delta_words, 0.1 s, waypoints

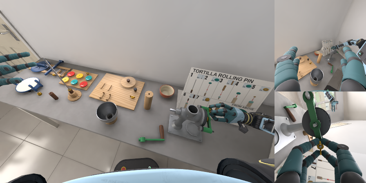R 394 492 250, -96 0 28, 6 -98 20, 1, tips 18 -9 130, 19 8 131, -19 10 131, -19 -7 131. L -370 210 262, 91 7 40, 40 -26 -88, 112, tips 19 66 131, 19 -66 131, -19 -66 131, -19 66 131. Base. Camera 1441, 0 79 61, 100 0 0

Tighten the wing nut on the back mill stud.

R right 1 tipaway 0 open 2t500498500i500502500m500502500r500498500 L right 1 away 1 tipaway 0 B500500500
